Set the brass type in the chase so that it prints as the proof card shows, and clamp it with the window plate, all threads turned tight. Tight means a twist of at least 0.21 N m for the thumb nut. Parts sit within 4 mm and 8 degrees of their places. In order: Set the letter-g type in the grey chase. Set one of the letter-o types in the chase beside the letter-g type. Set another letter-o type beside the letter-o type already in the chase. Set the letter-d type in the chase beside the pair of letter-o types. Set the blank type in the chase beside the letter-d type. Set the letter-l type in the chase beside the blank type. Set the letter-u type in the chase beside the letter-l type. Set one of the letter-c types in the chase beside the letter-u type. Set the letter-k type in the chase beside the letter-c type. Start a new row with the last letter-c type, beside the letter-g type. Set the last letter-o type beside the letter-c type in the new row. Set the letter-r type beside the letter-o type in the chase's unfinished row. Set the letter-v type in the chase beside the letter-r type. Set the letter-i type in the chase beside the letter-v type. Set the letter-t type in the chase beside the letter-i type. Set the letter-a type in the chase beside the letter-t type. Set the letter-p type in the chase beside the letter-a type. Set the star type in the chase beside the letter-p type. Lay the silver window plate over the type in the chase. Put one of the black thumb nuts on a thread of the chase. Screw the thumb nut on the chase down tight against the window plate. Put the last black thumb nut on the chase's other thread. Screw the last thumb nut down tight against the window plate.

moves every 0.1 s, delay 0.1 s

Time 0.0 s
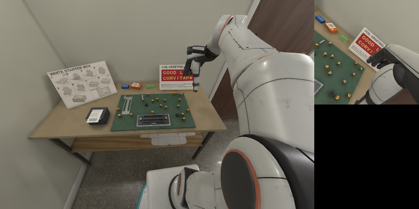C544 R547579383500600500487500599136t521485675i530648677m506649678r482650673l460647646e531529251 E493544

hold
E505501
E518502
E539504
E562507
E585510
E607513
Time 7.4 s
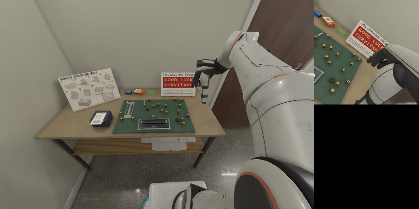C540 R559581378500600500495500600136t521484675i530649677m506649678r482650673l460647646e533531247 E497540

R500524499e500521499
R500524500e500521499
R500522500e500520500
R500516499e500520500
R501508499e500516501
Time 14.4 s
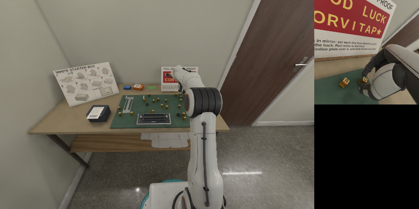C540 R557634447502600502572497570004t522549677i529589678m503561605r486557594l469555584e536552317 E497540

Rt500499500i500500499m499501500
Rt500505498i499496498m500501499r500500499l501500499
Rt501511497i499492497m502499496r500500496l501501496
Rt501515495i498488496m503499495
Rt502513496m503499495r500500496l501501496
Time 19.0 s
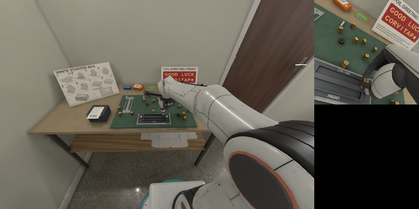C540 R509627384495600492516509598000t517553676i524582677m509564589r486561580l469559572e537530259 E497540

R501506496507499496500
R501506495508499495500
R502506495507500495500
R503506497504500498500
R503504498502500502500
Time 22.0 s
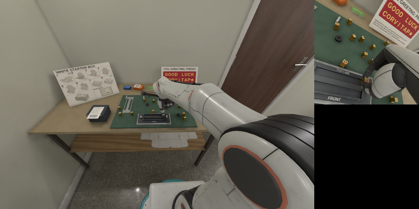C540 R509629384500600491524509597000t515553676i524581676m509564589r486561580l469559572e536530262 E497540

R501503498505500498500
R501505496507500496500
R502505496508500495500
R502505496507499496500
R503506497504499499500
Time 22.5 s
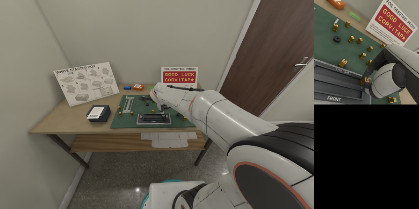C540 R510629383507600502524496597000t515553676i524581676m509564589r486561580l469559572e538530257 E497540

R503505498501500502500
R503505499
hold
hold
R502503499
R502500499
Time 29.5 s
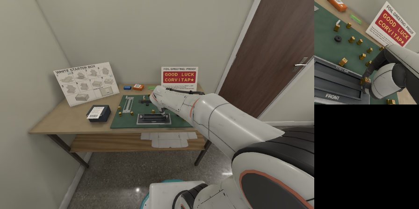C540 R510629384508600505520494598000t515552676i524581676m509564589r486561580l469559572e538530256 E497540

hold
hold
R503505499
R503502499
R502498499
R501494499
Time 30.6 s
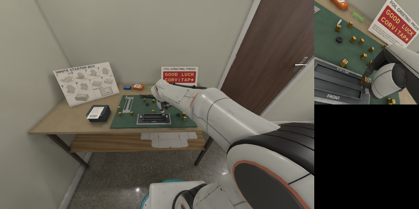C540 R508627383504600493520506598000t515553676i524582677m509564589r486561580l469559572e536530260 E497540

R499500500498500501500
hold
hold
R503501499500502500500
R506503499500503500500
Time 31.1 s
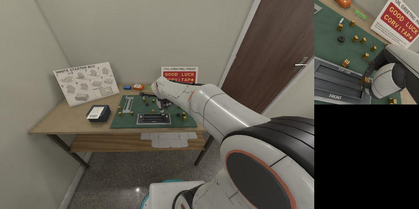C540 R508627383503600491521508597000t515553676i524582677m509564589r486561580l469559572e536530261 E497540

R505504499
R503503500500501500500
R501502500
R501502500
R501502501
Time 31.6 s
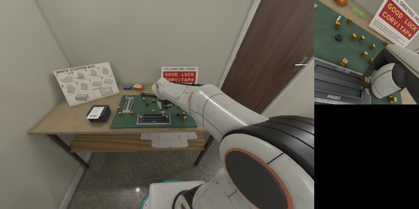C540 R510629384502600491523508597000t515553676i524582677m509564589r486561580l469559572e536530261 E497540

R501502502
R501503502
R501503500501500500500
R501504498505500498500
R501506496508499496500
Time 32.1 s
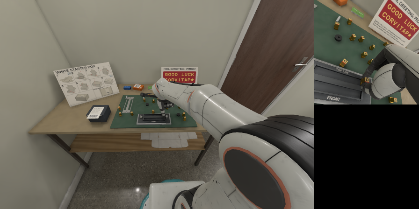C540 R510629384504600494524505597000t515552676i524581676m509564589r486561580l469559572e536530261 E497540

R501506496508499495500
R503506497506500495500
R503507497504500498500
R504507498502500502500
hold
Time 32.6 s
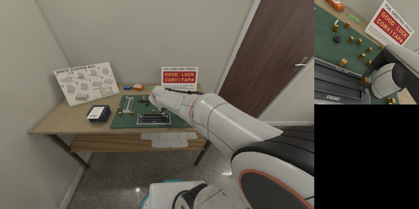C540 R510629384507600505523493597000t515553676i524581677m509564589r486561580l469559572e538530256 E497540

hold
hold
R503505499
R503502499
R502497499499500500500
R501494500
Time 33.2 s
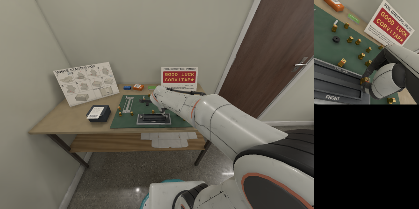C540 R511629383507600504523494597000t515553676i524582677m509564589r486561580l469559572e538530255 E497540

R499493501497500501500
R496495501493500502500
R494498502491500503500
R495500502492500503500
R497499501495500502500
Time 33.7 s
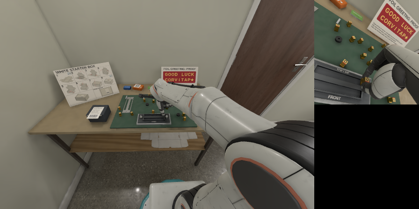C540 R508627383503600493523506597000t515553676i524582677m509564589r486561580l469559572e536530260 E497540

hold
hold
hold
R500501500
R500503500500501501500
R500504500
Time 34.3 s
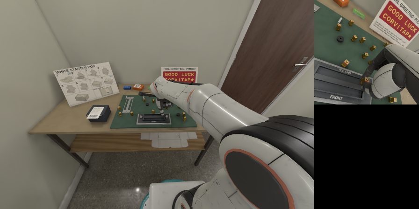C540 R508628383502600491524508597000t515553676i524582677m509564589r486561580l469559572e536530261 E497540

R501504500
R501503499
R501502499
R501500501
R501500502
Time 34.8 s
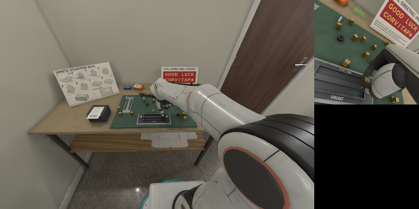C540 R508629384502600491524508597000t515553676i524582677m509564589r486561580l469559572e536530262 E497540

R501501502
R500501501502500499500
R500501499505500498500
R501502496508499496500t505514496
R502502496508499495500
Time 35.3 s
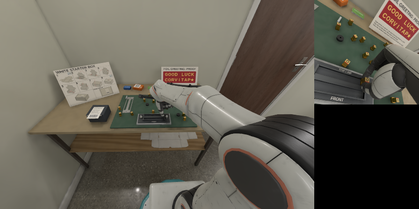C540 R508630384505600497524502597000t516553676i524581677m509564589r486561580l469559572e536530260 E497540

R502503497507500495500
R503504498504500499500
R503506499502500502500
R503506499
hold
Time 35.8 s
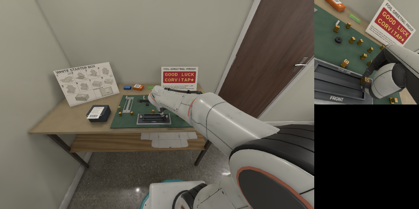C540 R508630383506600504524495597000t516553676i524582677m509564589r486561580l469559572e538530257 E497540

hold
R503503500
R503500500
R502497500
R501493500500500500500
R499492501497500501500
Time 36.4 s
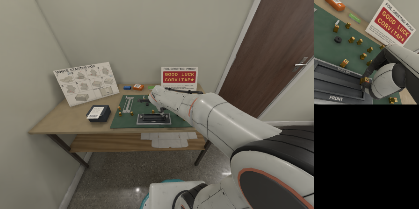C540 R509629383507600503524495597000t516553676i524582677m509564589r486561580l469559572e538530256 E497540

R497494501493500502500
R496498502492500503500
R495498502492500503500
R497499501495500502500
R499499500
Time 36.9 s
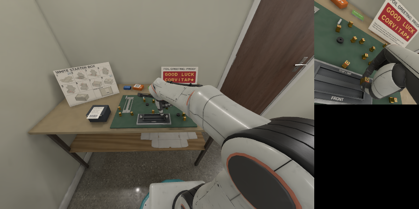C540 R506627383503600491524508597000t516553676i524582677m509564589r486561580l469559572e536530262 E497540

hold
hold
hold
R503501499500498500500
R506503499500496500500
R505503499500497500500
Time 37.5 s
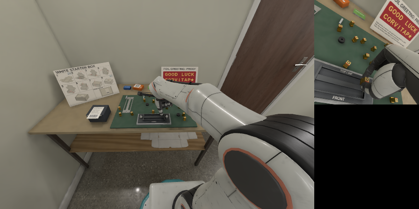C540 R507628383503600491522508597000t516553676i524582677m509564589r486561580l469559572e536530261 E497540

R503503499
R501502500
R501502500
R500501501
R500500502
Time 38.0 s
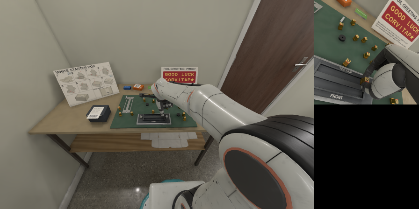C540 R508629383503600491520508598000t516553676i524582677m509564589r486561580l469559572e536530262 E497540

hold
R501501500501500500500
R501502498505500498500
R501502496508499496500t503513496
R501502496508499495500
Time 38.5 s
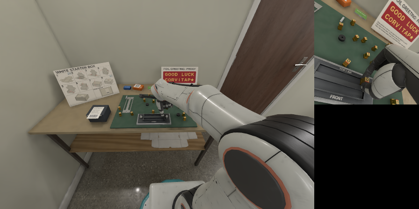C540 R508630384505600495520504598000t516553676i524582677m509564589r486561580l469559572e537530259 E497540

R502503496507500495500
R503504497504500499500
R504505499501500502500
hold
hold
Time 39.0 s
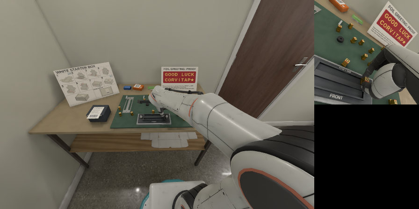C540 R508630383507600503520495598000t516553676i524582677m509564589r486561580l469559572e538530257 E497540

R503503499
R503500499
R502496499
R501493500500500500500
R499492501497500501500
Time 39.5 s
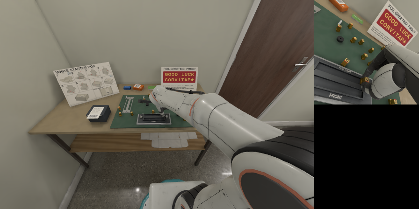C540 R509629383508600503520496598000t516553676i524582677m509564589r486561580l469559572e538530256 E497540

R497494502493500503500
R496497502492500503500
R495498502492500503500
hold
hold
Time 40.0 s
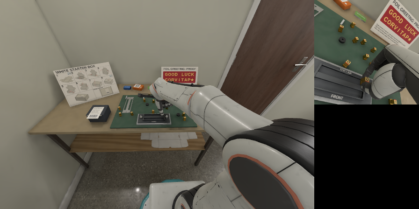C540 R506627383503600491520508598000t516553676i524582677m509564589r486561580l469559572e536530261 E497540

hold
R503501499500501501500
R505504499501501500500
R505504499501501500500
R502503499
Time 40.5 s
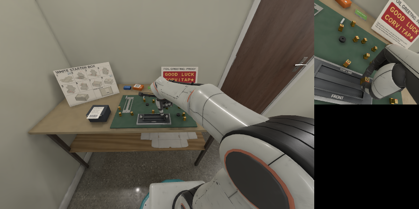C540 R507628383503600491521508598000t516553676i524582677m509564589r486561580l469559572e536530261 E497540

R501502500
hold
R501500501
R501500502
R500501502
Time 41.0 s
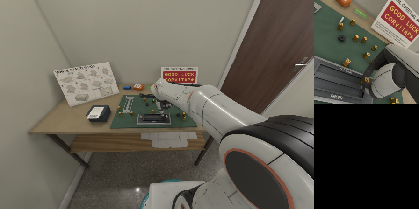C540 R508629384503600492521508597000t516553676i524582677m509564589r486561580l469559572e536530262 E497540

R500501500501500499500
R501502498505500498500
R501502496508500496500
R501502496508499495500
R502503496507499495500
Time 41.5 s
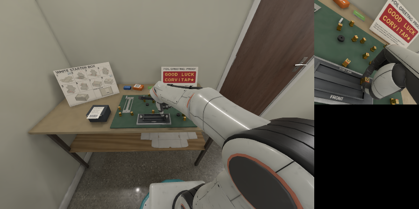C540 R508630383507600499521499598000t516553676i524582677m509564589r486561580l469559572e537530258 E497540

R503504497504500498500
R503505498502500502500
hold
R503505499
Rt502512497i502488496
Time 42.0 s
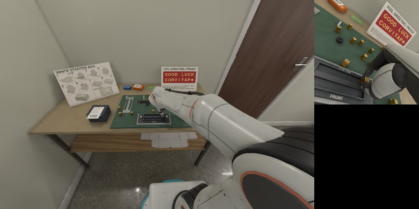C540 R508630383507600505520494598000t516553676i523582677m509564589r486561580l469559572e538530256 E497540

hold
hold
R503503499
R503500499
R502496499
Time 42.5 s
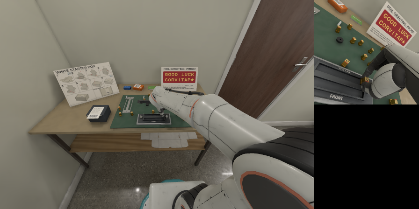C540 R508630383507600505520494598000t516553676i524582677m509564589r486561580l469559572e538530256 E497540

R501493500499500500500
R499493501496500501500
R497495502494500502500
R496497502492500503500
R495498502492500503500
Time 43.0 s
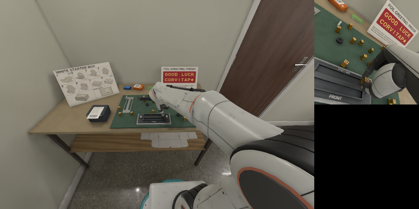C540 R508627383506600499521499598000t515553676i524582677m509564589r486561580l469559572e537530257 E497540

R497499501495500502500
R499499500
hold
hold
R504501500500504499500
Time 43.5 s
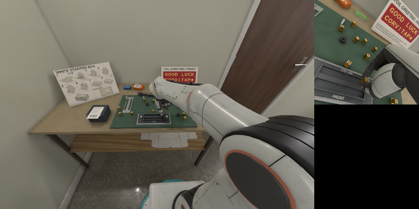C540 R506627383503600492521508598000t515553676i524582677m509564589r486561580l469559572e536530261 E497540

R506503500499507498500
R504503500499505499500
R502503500
R501502500
R501501500
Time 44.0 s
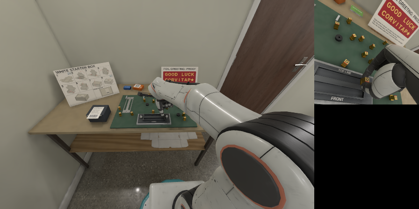C540 R508629383504599490527508596000t515553676i524582677m509564589r486561580l469559572e535530263 E497540

R500500501
R500500502t504512496i501489496
R501500502
R501501501501500499500
R501502498505500498500
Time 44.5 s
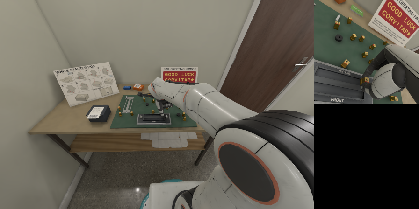C540 R508630384505599491527508596000t515552676i524581677m509564589r486561580l469559572e535530264 E497540

R501502496508500496500
R501502496508500495500
R502502496507500496500
R503503497504500499500
R503504498502500502500
